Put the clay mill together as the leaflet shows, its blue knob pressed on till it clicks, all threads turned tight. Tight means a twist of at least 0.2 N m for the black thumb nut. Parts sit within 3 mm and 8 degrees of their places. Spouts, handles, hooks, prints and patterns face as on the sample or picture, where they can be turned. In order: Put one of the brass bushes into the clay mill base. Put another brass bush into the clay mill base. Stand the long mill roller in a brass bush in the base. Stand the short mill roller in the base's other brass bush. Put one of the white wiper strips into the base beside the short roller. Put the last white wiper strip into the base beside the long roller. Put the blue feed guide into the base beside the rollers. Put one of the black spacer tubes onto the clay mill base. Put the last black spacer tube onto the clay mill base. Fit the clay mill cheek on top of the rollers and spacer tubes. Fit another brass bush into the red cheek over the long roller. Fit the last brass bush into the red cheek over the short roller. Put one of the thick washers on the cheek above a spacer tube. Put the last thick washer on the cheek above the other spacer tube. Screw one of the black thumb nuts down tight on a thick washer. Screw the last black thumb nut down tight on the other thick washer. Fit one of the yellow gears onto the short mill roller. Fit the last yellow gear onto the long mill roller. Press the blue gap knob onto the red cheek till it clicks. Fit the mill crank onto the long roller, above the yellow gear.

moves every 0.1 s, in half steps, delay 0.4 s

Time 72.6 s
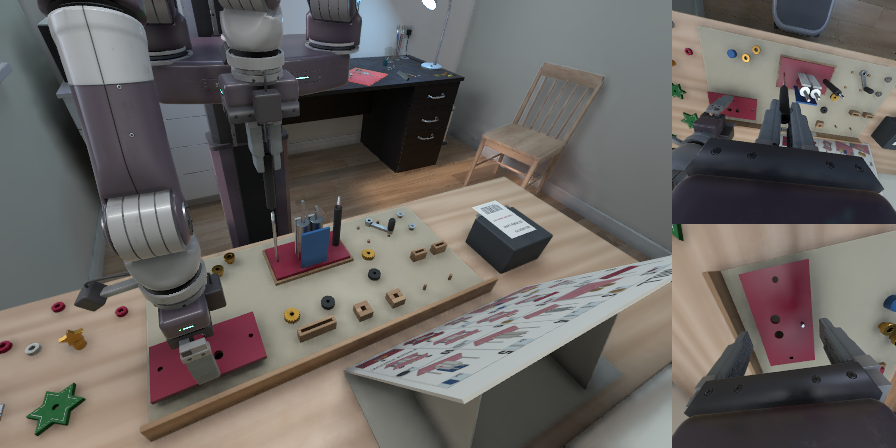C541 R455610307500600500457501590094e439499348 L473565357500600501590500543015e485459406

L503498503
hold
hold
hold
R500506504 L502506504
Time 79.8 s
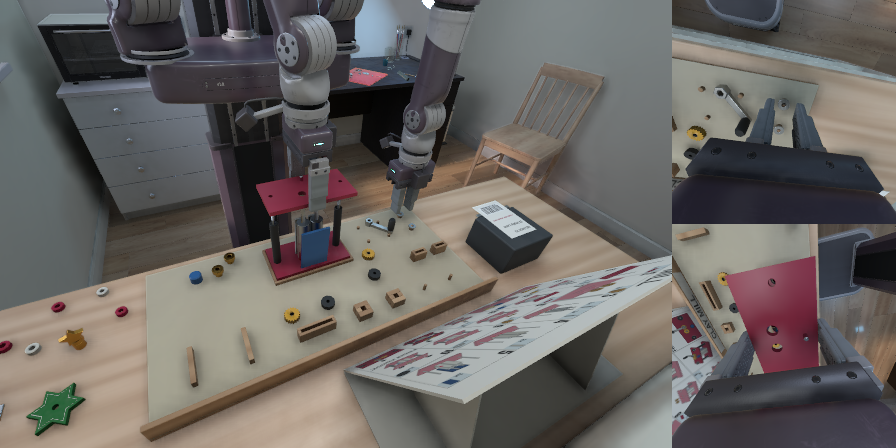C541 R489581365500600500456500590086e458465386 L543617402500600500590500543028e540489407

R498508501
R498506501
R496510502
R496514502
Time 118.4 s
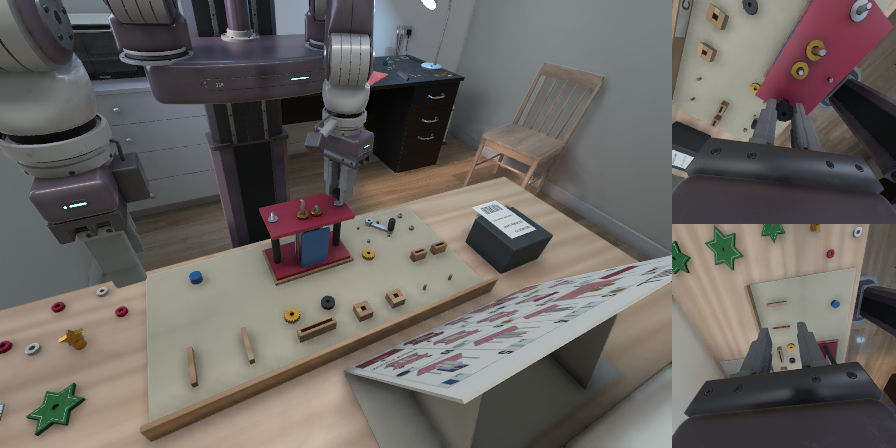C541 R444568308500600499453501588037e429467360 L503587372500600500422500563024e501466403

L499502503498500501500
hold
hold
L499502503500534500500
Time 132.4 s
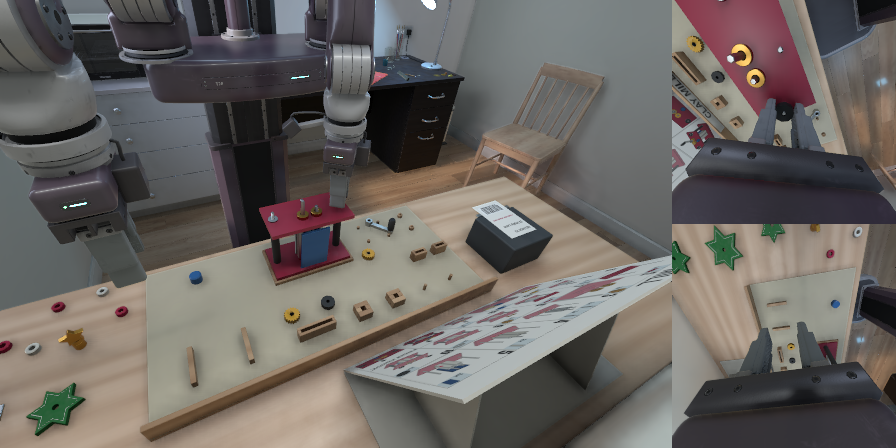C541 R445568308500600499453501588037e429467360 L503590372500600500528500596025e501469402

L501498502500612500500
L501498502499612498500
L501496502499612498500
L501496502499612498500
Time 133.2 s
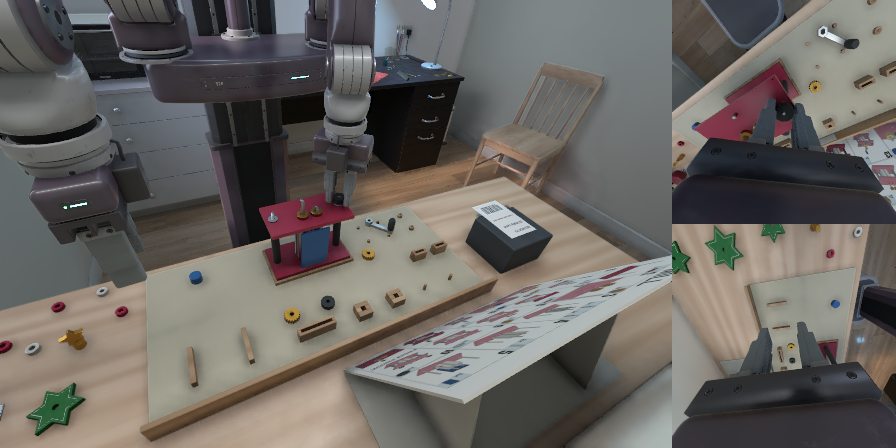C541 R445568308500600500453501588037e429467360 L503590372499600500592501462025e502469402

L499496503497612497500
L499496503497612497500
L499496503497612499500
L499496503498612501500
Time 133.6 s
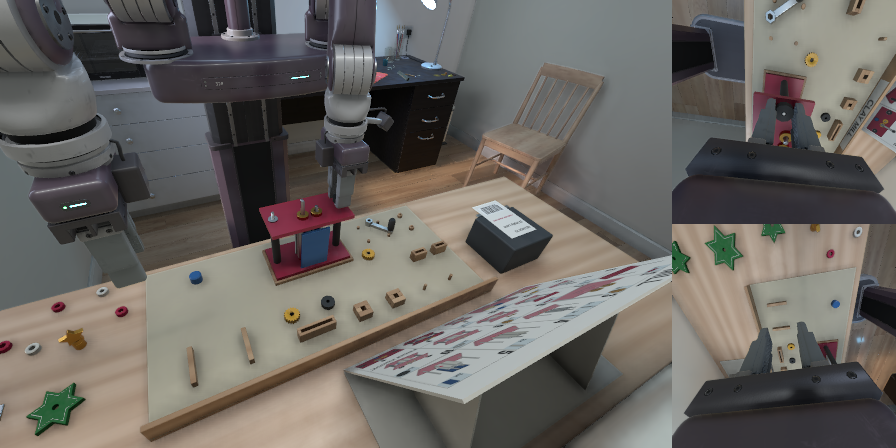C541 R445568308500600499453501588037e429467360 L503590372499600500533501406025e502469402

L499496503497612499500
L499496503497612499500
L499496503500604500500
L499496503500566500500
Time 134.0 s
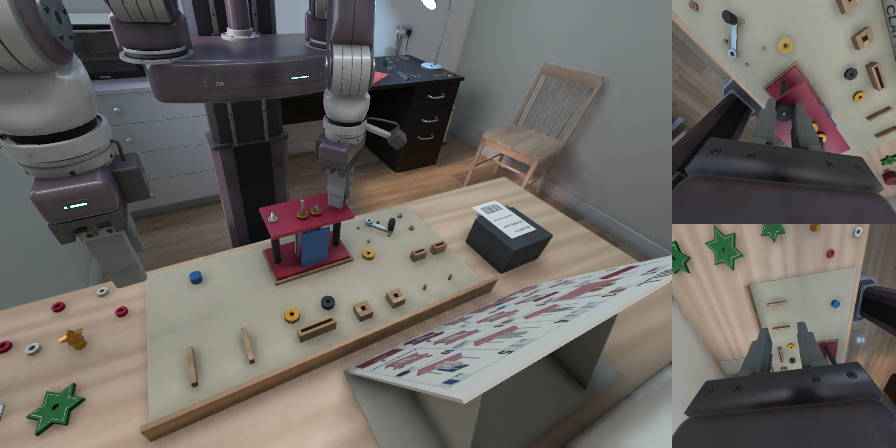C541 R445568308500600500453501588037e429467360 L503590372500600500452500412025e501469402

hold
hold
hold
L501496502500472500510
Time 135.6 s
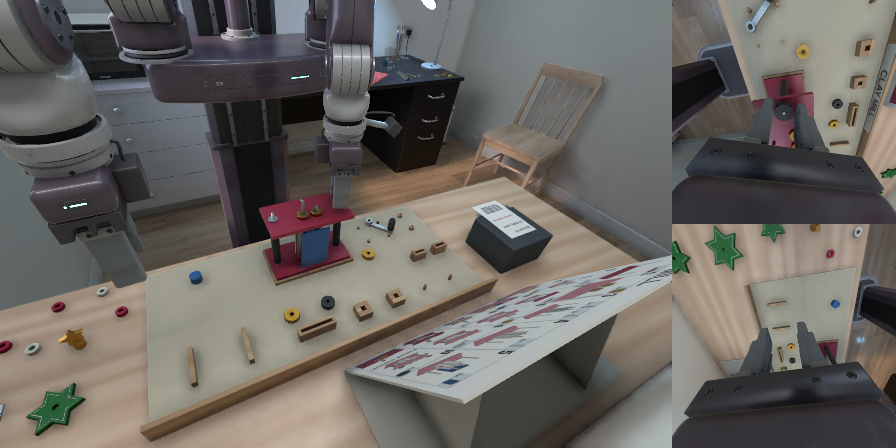C541 R445568308500600499453501588037e429467360 L503590372500600500521500402032e501469402

L499498503498388501500
L500498504499388503500
L502498504501388502500
L501500502501388502500
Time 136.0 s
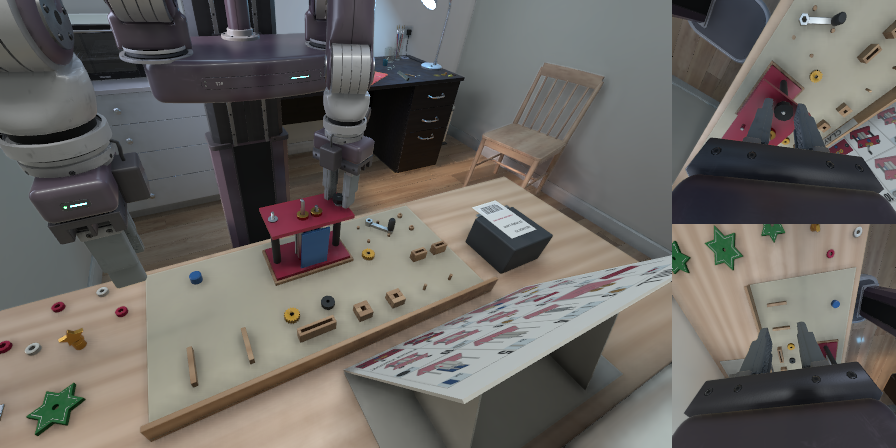C541 R445568308500600499453501588037e429467360 L503590372500600500587500450032e501469402

L501500502501388502500
L501498502500388500500
L501498502500388500500
L499498503501388502500
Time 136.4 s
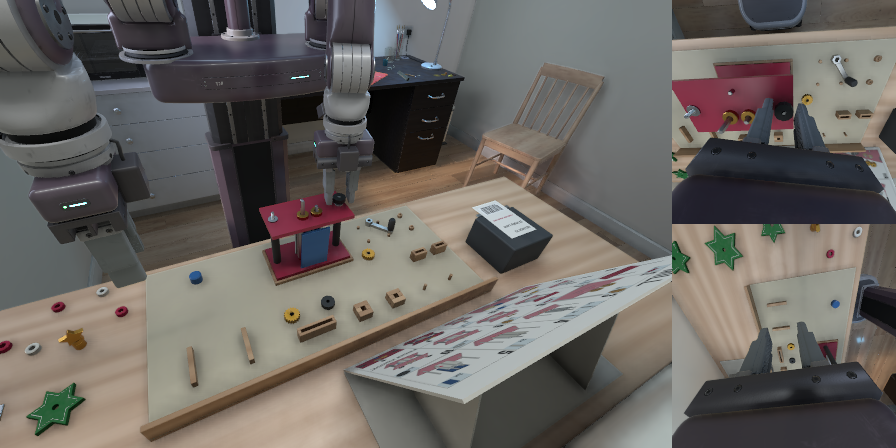C541 R444568308500600499453501588037e429467360 L503590372500600500595500532032e501469402

L499498503501390502500
L501498502500390500500
L501498502498388501500
L499498503498386501500
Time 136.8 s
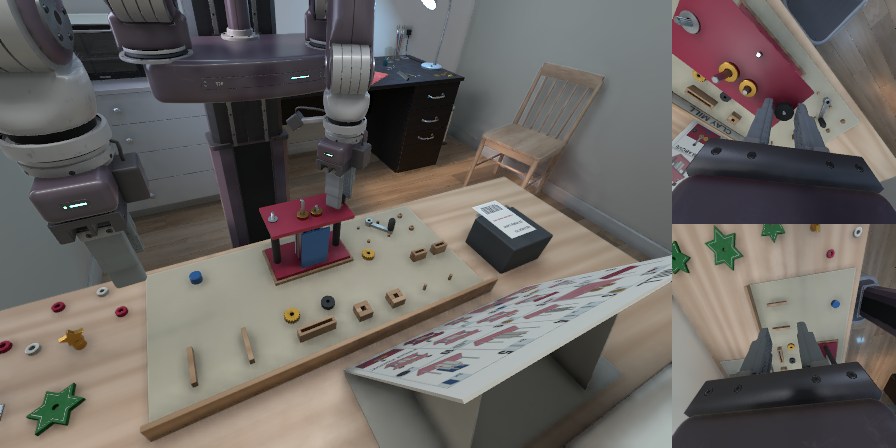C541 R444568308500600499453501588037e429467360 L503590372500600500539500592032e501469402

L500498504500398500500
L502498504500436500500
hold
L499500503500496500500
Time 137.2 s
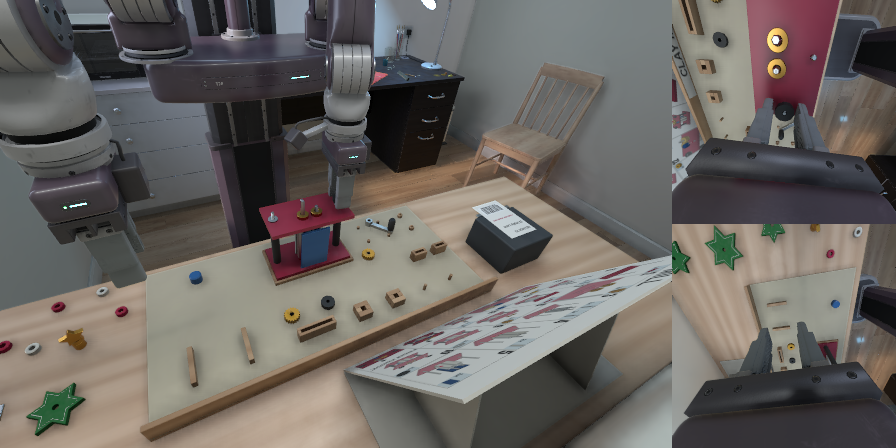C541 R445568308500600499453501588037e429467360 L503590372499600499458500591032e501469402

hold
L501498502
L501498502500506500468
L501498502500528500500
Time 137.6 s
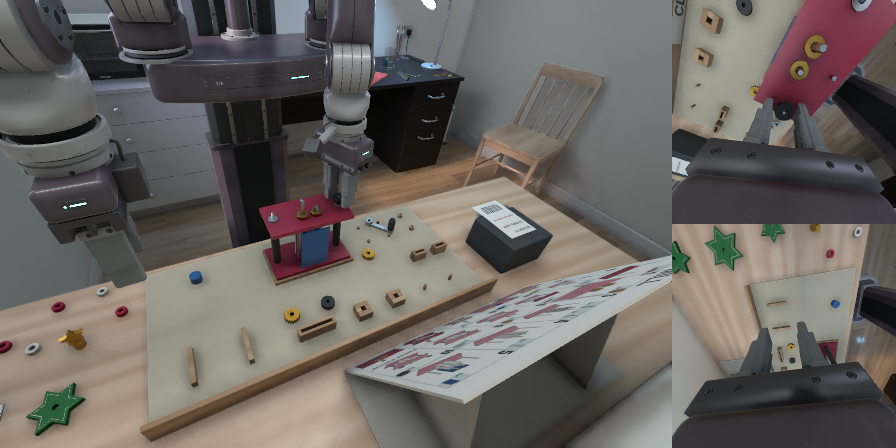C541 R444568308500600499453501588037e429467360 L503590372500600499426500568032e501469402

L499498503500556500500
L501498502500584500500
L501498502500604500500
L501498502499612498500
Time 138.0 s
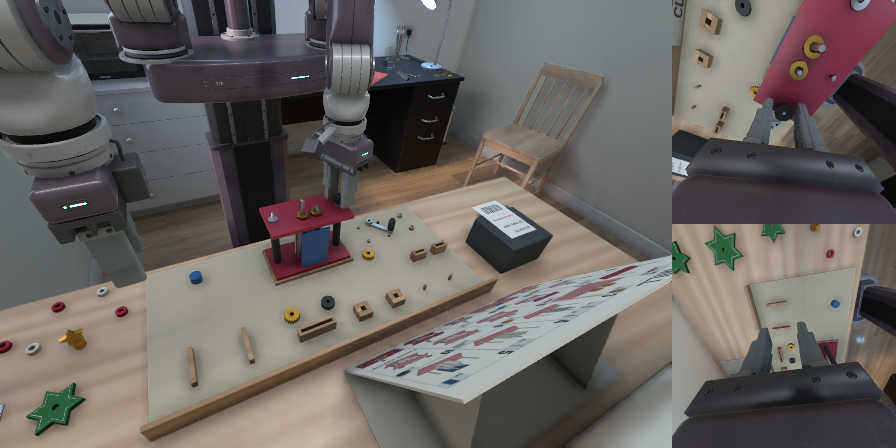C541 R444568308500600499453501588037e429467360 L503590372500600500429500571024e501469402

L501498502499612498500
L501498502500612500500
L501498502500612500500
L501498502497612499500
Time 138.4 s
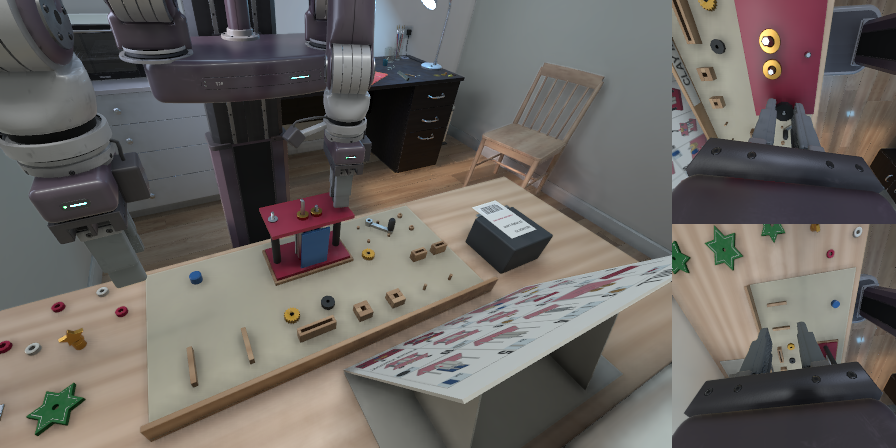C541 R444568308500600499453501588037e429467360 L503590372500600500487500599024e501469402

L501498502497612499500
L501498502499612498500
L501498502500612500500
L501498502499614498500
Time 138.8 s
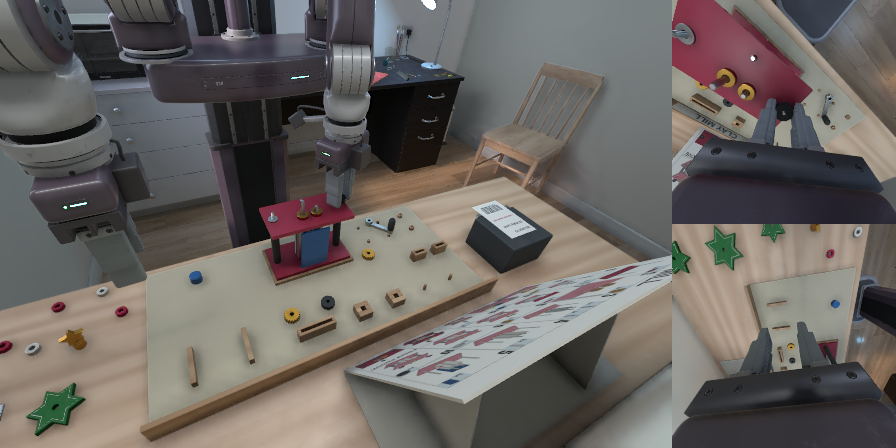C541 R445568308500600499453501588037e429467360 L503590372500600500565500576024e501469402

L501498502499612498500
L501498502499612498500
L501498502499614498500
L501498502499612498500
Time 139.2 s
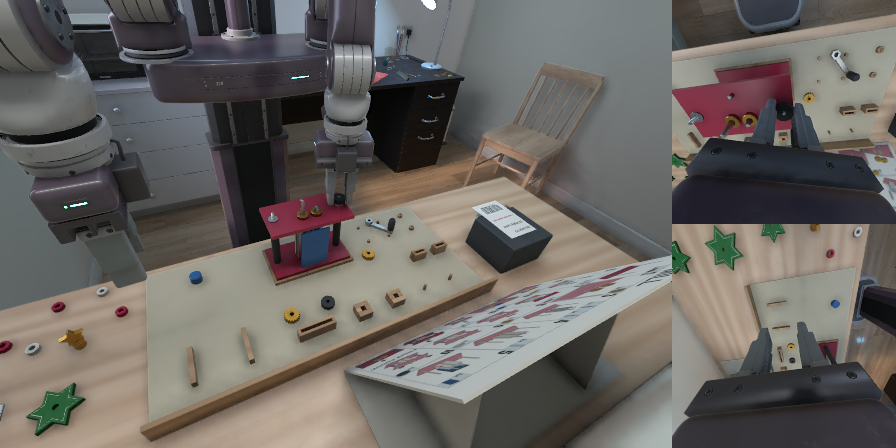C541 R445568308500600499453501588037e429467360 L503590372499600499600501503024e502469402

L501498502497612499500
L499498503497614499500
L499496503497614497500
L499496503497612499500
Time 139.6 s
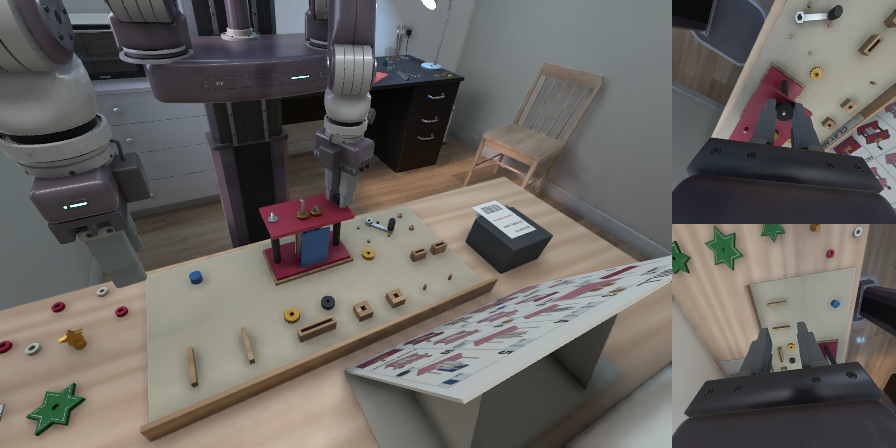C541 R445568308500600499453501588037e429467360 L503590372499600500569501428024e502469402

L499496503497612499500
L499496503497610499500
L499496503500612500500
L499496503500612500500
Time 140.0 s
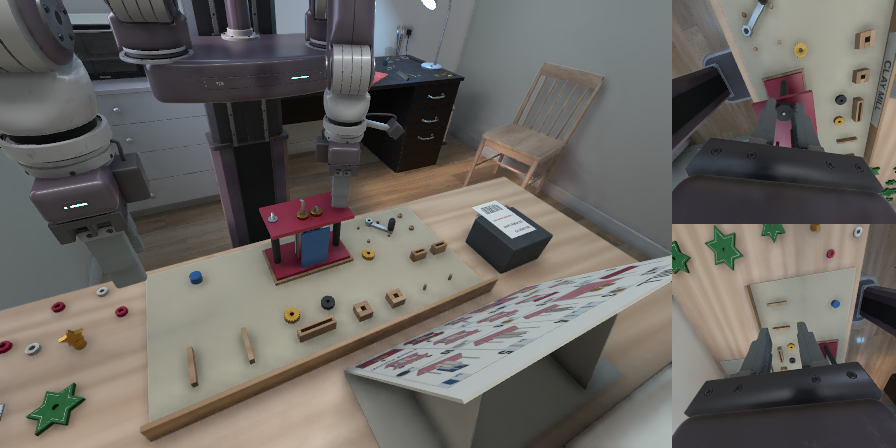C541 R445568308500600500453500588037e429467360 L503590372500600500492500400024e501469402

L499496503500606500500
L499496503498566501500
hold
hold
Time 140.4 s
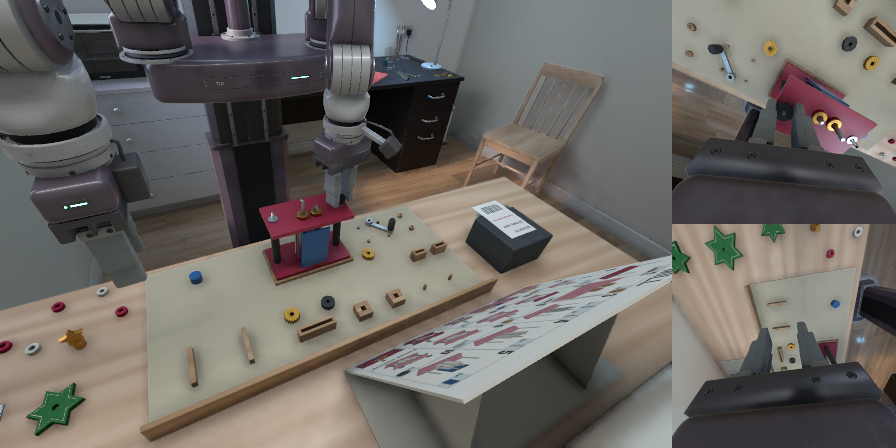C541 R445568308500600499453501588037e429467360 L503590372500600500421500439024e501469402

L499496503500500500500
hold
hold
L499496503500480500510
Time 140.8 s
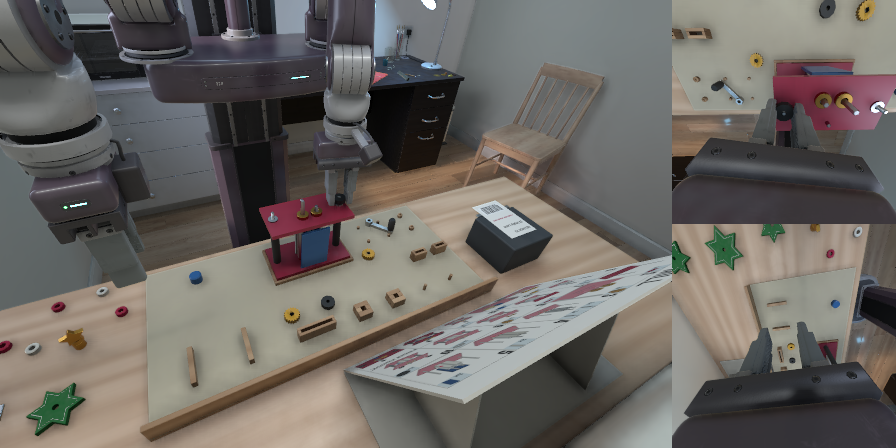C541 R445568308500600499453501588037e429467360 L503590372499600499403499475024e501469402

L499496503500454500508
L499496503500424500500
L499496503500400500500
L499496503501390502500
L499496503501388502500
L502498504501388502500
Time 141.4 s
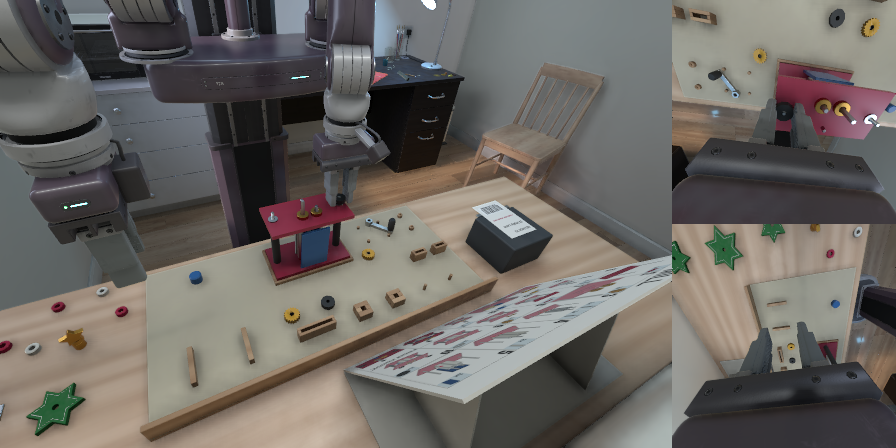C541 R445568308500600499453501588037e429467360 L503590372500600499412499453024e501469402

L501500502500388500500
L501500502500388500500
L501500502501388502500
L500498504501388502500
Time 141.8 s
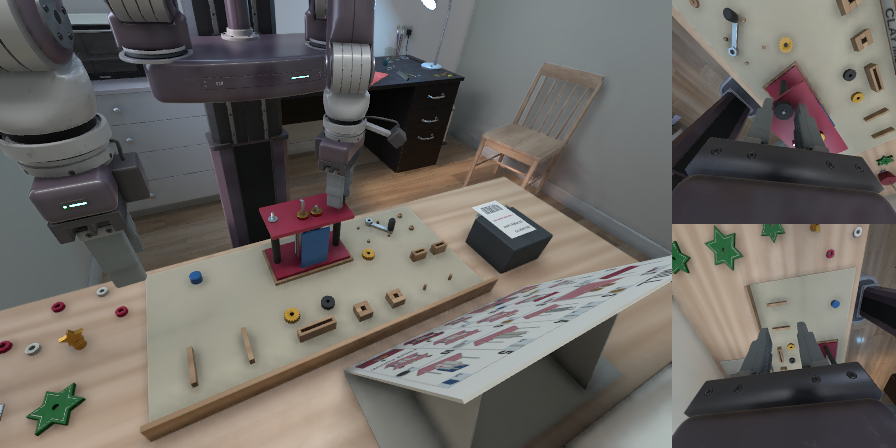C541 R444568308500600499453501588037e429467360 L503590372499600499474499404032e501469402

L500498504501388502500
L501498502500388500500
L501498502500388500500
L499498503501388502500
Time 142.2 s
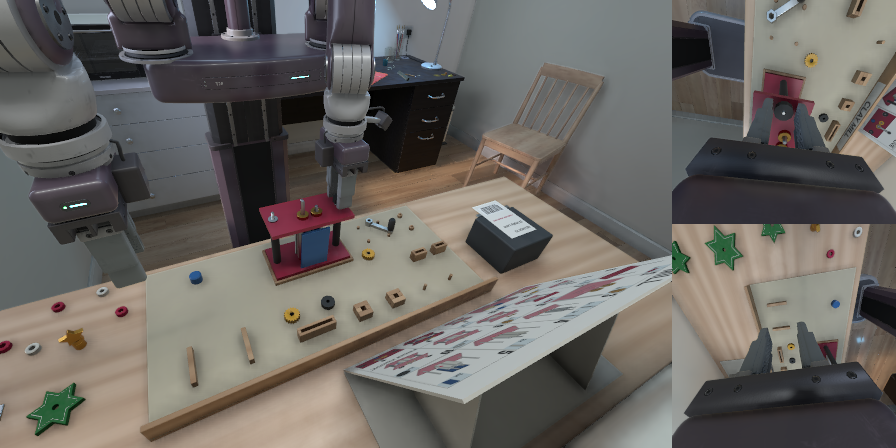C541 R444568308500600499453501588037e429467360 L503590372499600499554500416032e501469402

L499500503501386502500
L501500502501388502500
L501498502500388500500
L501498502500388500500
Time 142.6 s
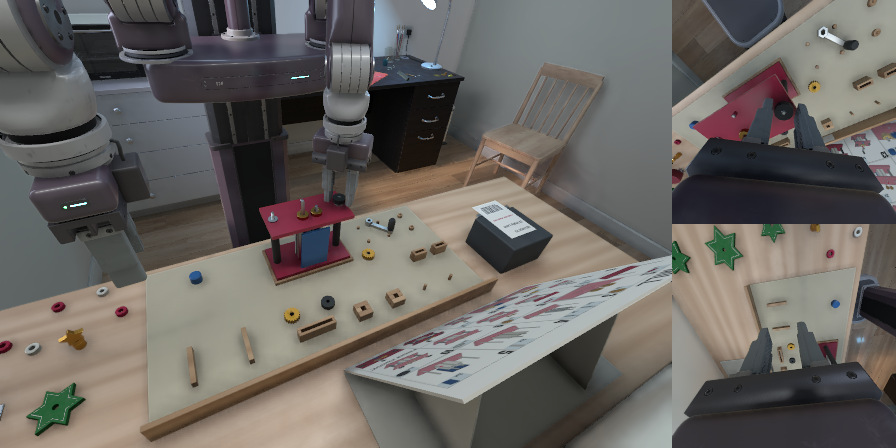C541 R444568308500600499453501588037e429467360 L503590372500600499599500484032e501469402

L499498503498388501500
L499498503498388501500
L502498504501390502500
L502498504501388502500
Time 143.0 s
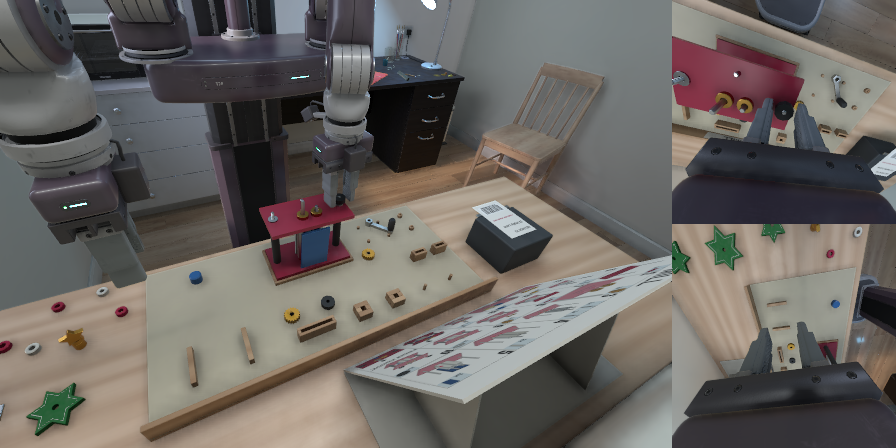C541 R445568308500600499453501588037e429467360 L503590372500600500578500562032e501469402

L501498502501386502500
L499498503500388500500
L499500503500396500500
L501498502498436501500
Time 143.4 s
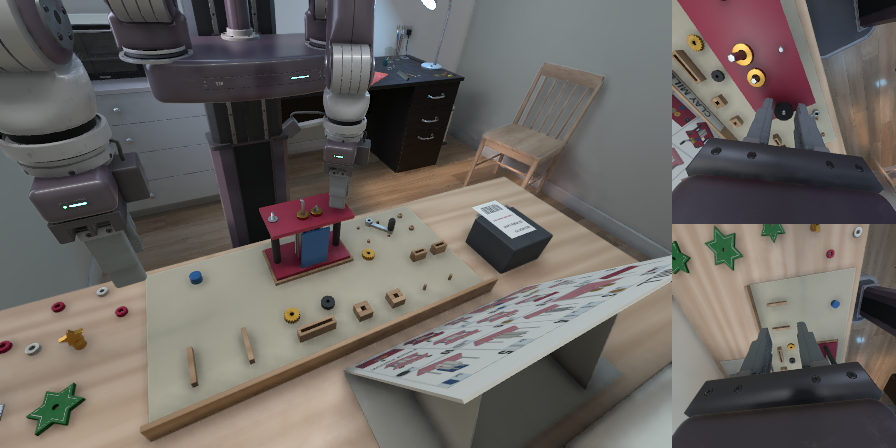C541 R444568308500600499453501588037e429467360 L503590372500600500506500600032e501469402

L501498502498474501500
L501498502500496500500
hold
hold
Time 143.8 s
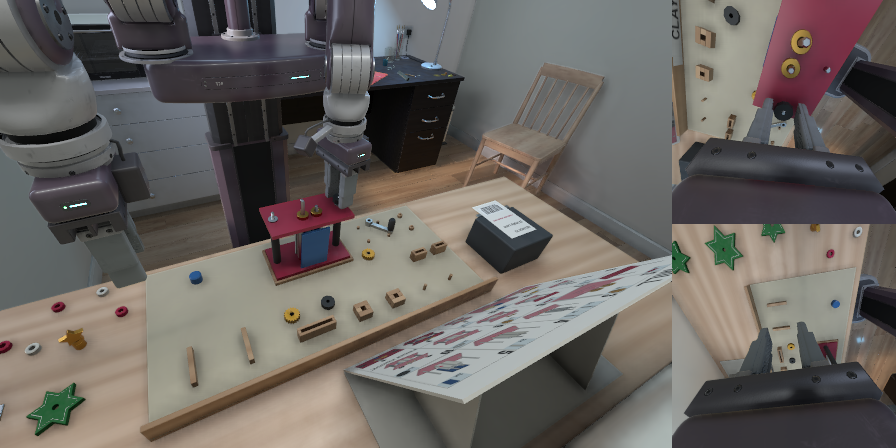C541 R444568308500600499453501588037e429467360 L503590372500600500435500576032e501469402

L499498503500500500468
hold
hold
hold
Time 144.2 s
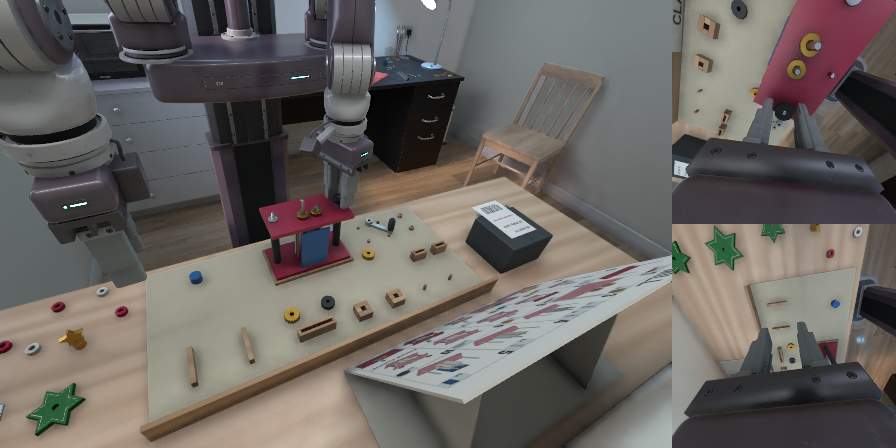C541 R445568308500600499453501588037e429467360 L503590372499600500431500572032e501469402

L501498502500506500500
L501498502500532500500
Re501504497 L501498502499560498500e501498493
L501498502499586498500
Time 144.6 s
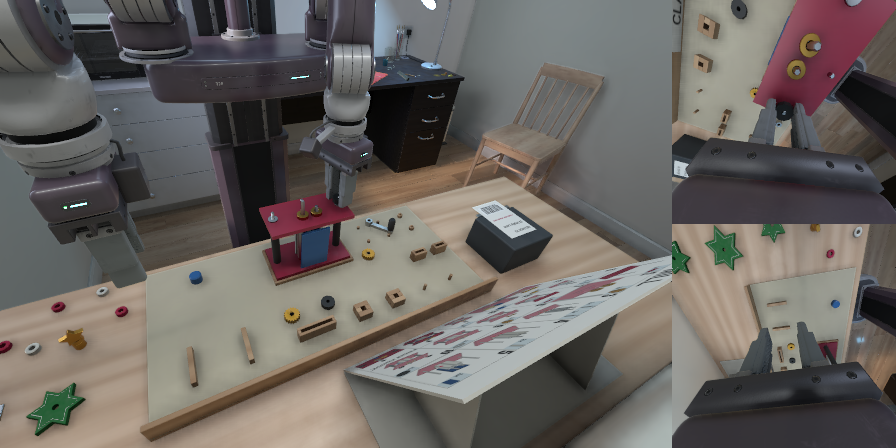C541 R445568308500600499453501588037e429467360 L503590372499600500431500572024e501469402

L501498502497604499500
L501498502497610499500
L501498502499612498500
L501498502499614498500
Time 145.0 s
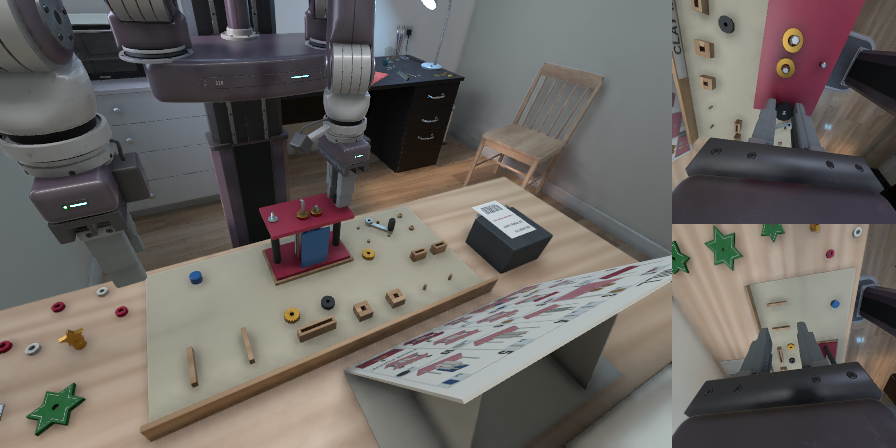C541 R444568308500600500453500588037e429467360 L503590372500600500457500590024e501469401

L501498502497612499500
L501498502498612501500
L501498502499614498500
L501498502499612498500
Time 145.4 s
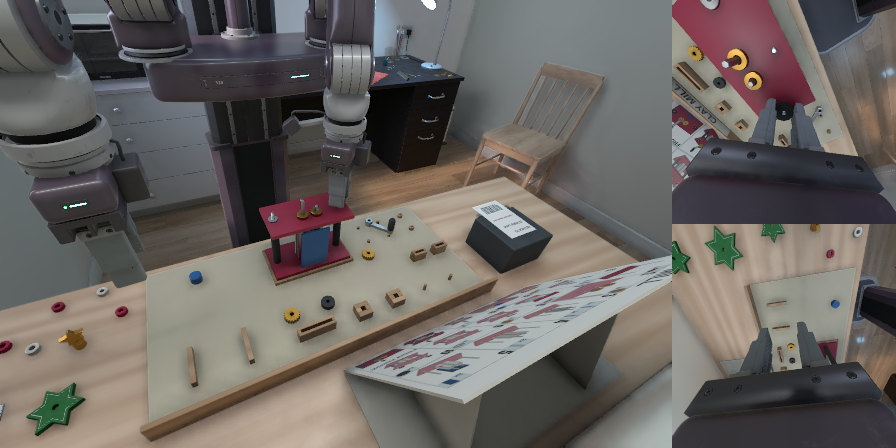C541 R444568308500600499453501588037e429467360 L503590372500600500537500593024e501468401

L501498502499612498500
L501498502499612498500
L501498502499612498500
L501498502499614498500
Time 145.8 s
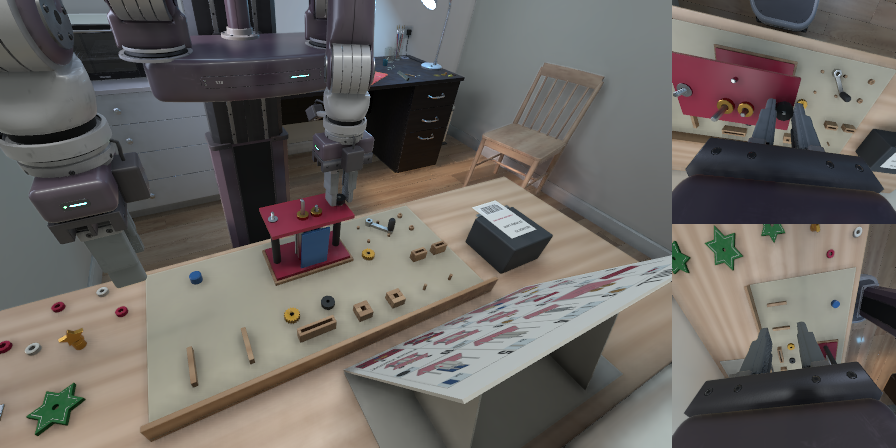C541 R445568308500600499453501588037e429467360 L503590372500600500594500534024e501469401

L501498502499612498500
L501498502499612498500
L499498503497612499500
L499498503497612499500
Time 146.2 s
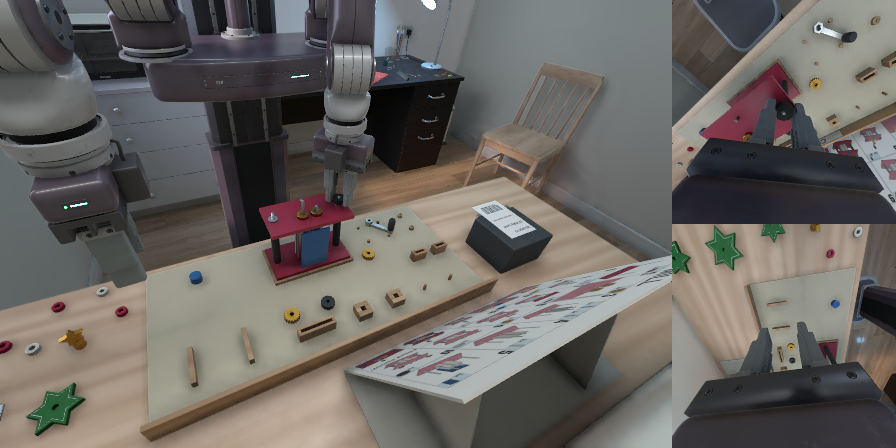C541 R445568308500600499453501588037e429467360 L503590372499600500589501454024e502469401

L499498503497612499500
L499498503497614499500
L499498503497612499500
L499498503497610499500
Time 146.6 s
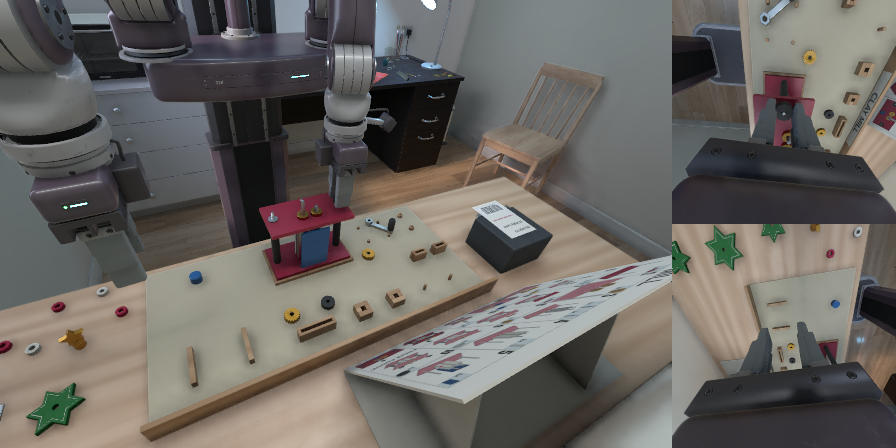C541 R445568308500600499453501588037e429467360 L503590372499600500525500403024e502469401

L499498503497604499500
L499498503497568499500
L501498502
L501498502500504500500
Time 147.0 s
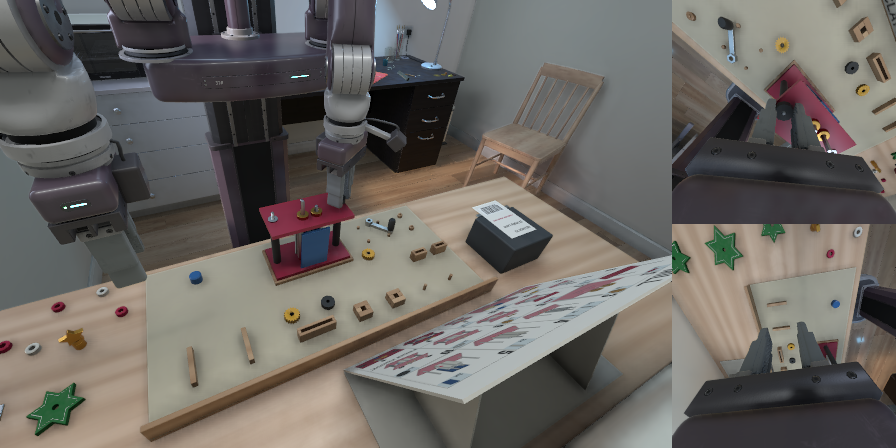C541 R445568308500600500453501588037e429467360 L503590372499600500445500416024e501469402

hold
L501498502500500500510
L501498502500500500508
hold
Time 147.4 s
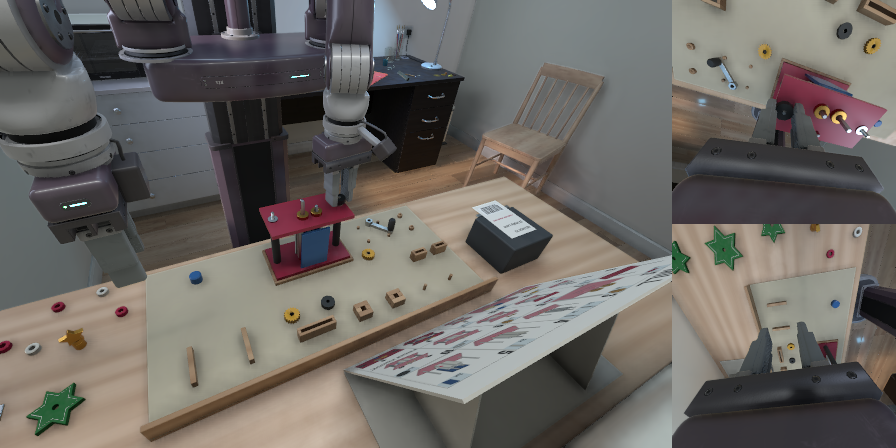C541 R444568308500600499453501588037e429467360 L503590372500600499417500444024e501469402

hold
L499498503500498500500
L499498503500482500500
L501498502500458500500
L501498502501426502500
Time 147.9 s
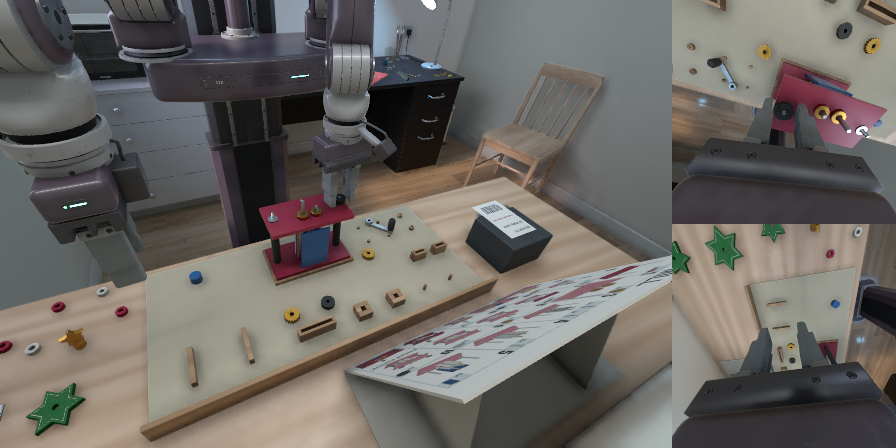C541 R445568308500600499453501588037e429467360 L503590372500600499417500445032e501469402

L501498502499404503500
L501498502500404500500
L500498504500418500500
L500500504500454500500
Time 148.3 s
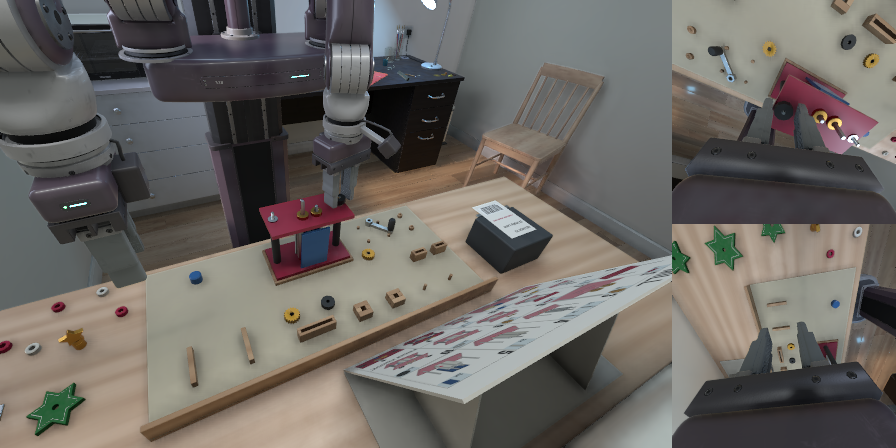C541 R444568308500600499453501588037e429467360 L503590372500600500431500428032e501469402

L501500502500484500500
L501498502
hold
L499498503500500500468
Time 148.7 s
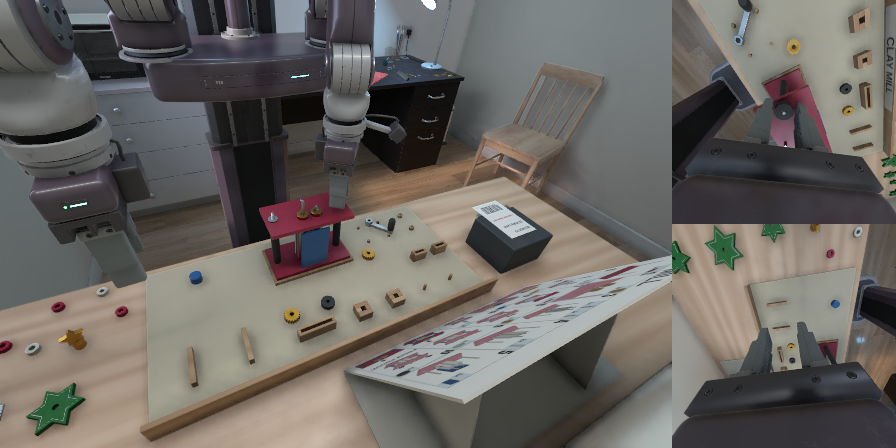C541 R445568308500600499453501588037e429467360 L503590372500600499488499401032e501469402

hold
hold
hold
L501498502500504500500
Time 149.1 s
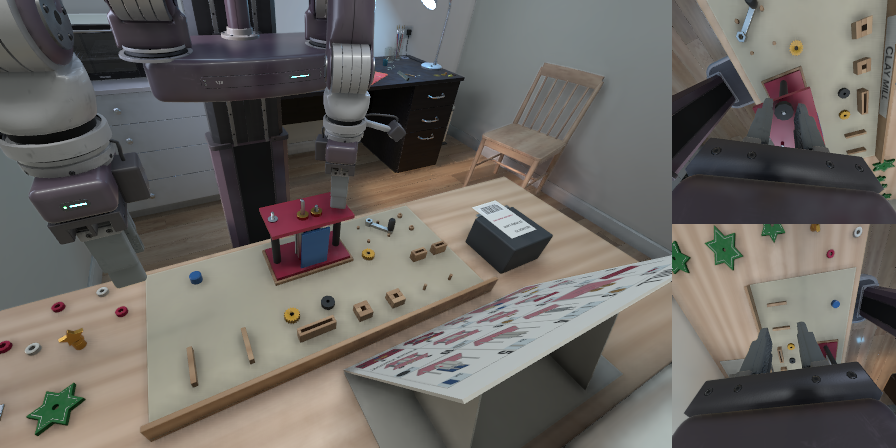C541 R445568308500600499453501588037e429467360 L503590372500600500491499400032e501469402

L501498502500520500500
L501498502500542500500
L501498502500574500500
L501498502499598498500
L499498503497602499500
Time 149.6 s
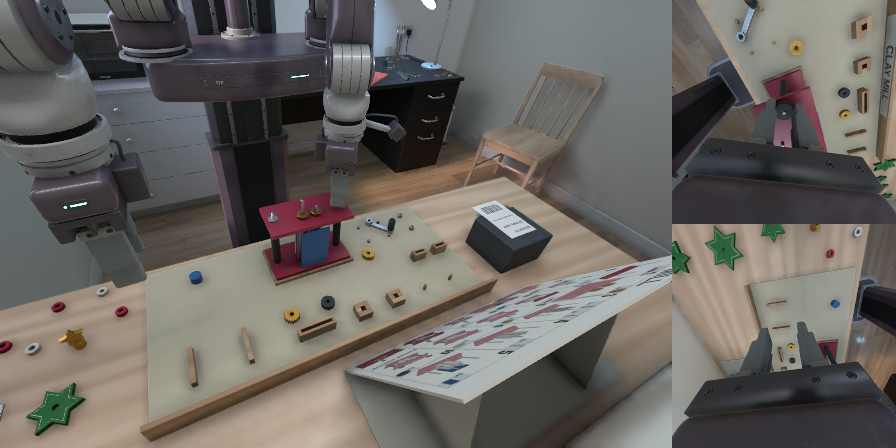C541 R444568308500600499453501588037e429467360 L503590372500600500488500401025e501469402

L499498503498590501500
L499498503500558500500
hold
hold
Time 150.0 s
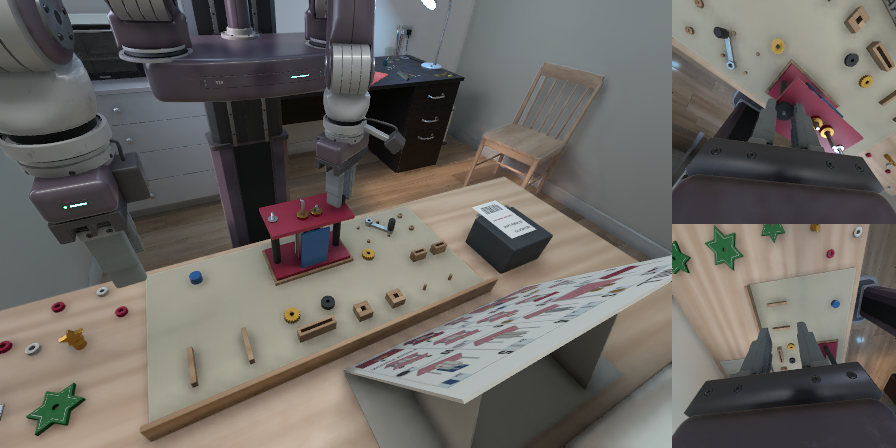C541 R445568308500600499453501588037e429467360 L503590372500600500437500423024e501469402

L501498502498504501511
hold
L501500502500502500500
hold
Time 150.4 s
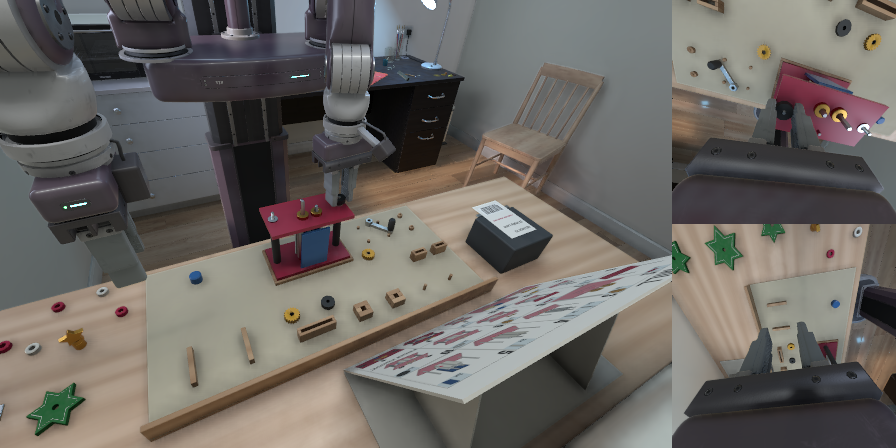C541 R445568308500600499453501588037e429467360 L503590372500600500415500447024e501469402

L499496503
L499484503
L499470503500498500500
L500450500500484500500
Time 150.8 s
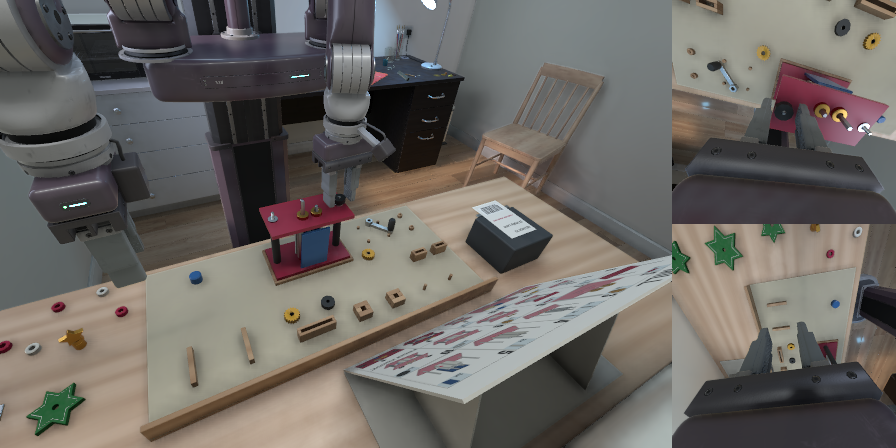C541 R444568308500600499453501588037e429467360 L503590372500600500414500448035e501469402

L499438494500464500500
L500448485500440500500
L499470478501420502500
L498492475501412502500
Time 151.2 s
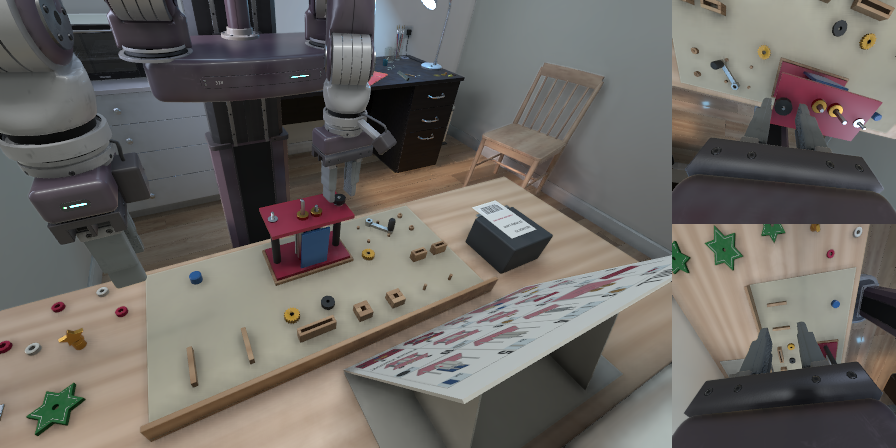C541 R445568308500600500453501588037e429467360 L503586372500600500415500447035e501466403

L498502475500410500500
L498508475500408500500
L498512477500408500500
L498516477500408500500
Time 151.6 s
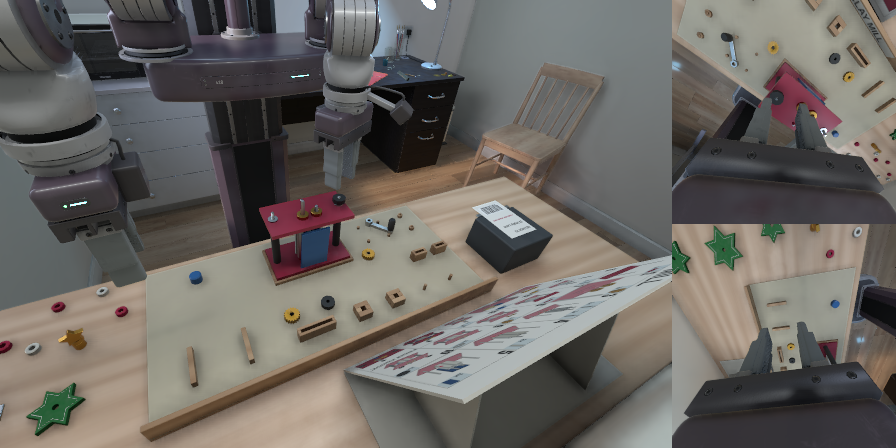C541 R444568308500600499453501588037e429467360 L503577368499600499450499413035e501461407

L498516475498410501500
L498518475498408501500
L498518475501408502500
L498518477501408502500
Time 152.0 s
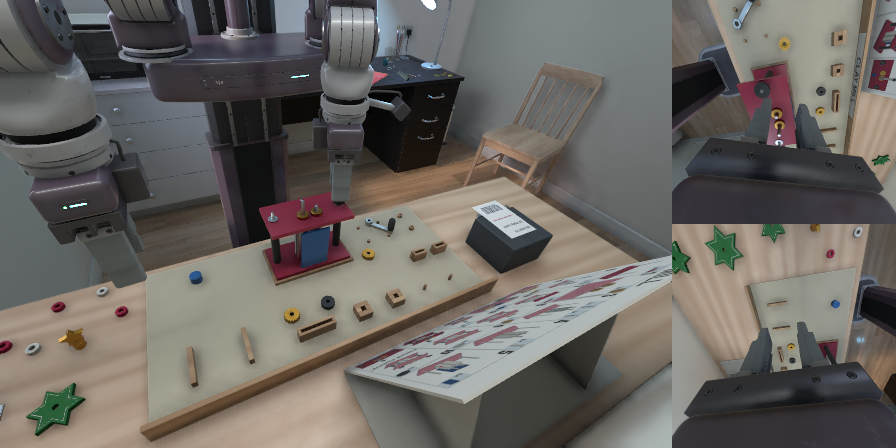C541 R444568308500600499453501588037e429467360 L502579362500600500516500401035e500464403

L498518477500408500500
L498518477498408501500
L498518477498408501500
L498516477500410500500
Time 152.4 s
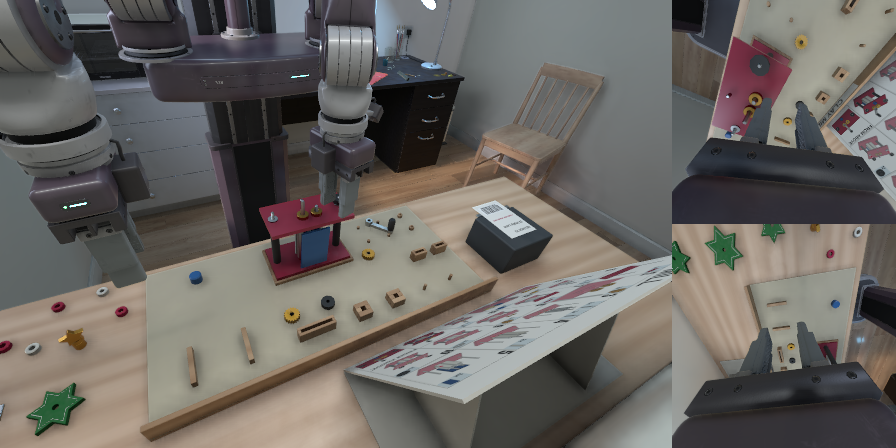C541 R444568308500600499453501588037e429467360 L501583356500600501575501434035e500469399

L498518475500408500500
L498518475498408501500
L498520477500408500500
L498520477500410500500
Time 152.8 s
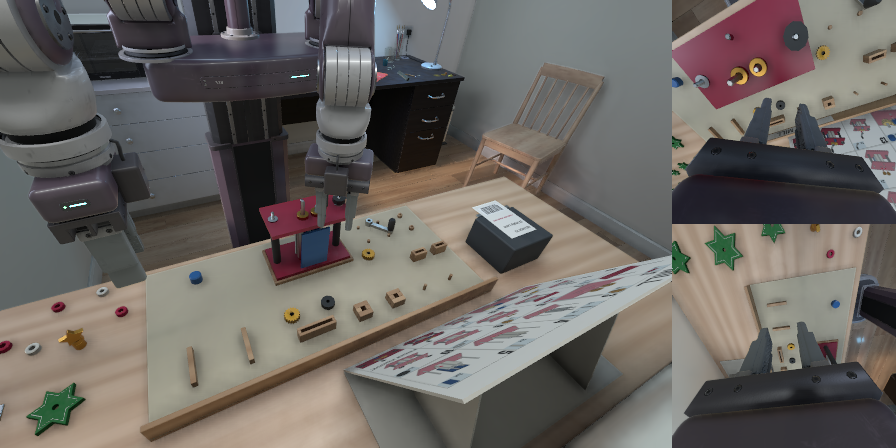C541 R444568308500600499453501588037e429467360 L501588350500600500600500496035e500475395

L498522475498410501500
L498528475498408501500
L498534477500408500500
L498544477499408498500
